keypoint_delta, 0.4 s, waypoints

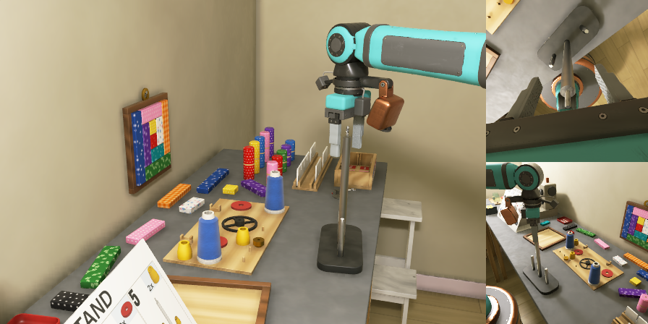R 227 317 1084, 1 100 -1, 68 0 73, 78. Base. Camera 572, 0 31 95, 100 0 0

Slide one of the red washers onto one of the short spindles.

R497443503 B500500500
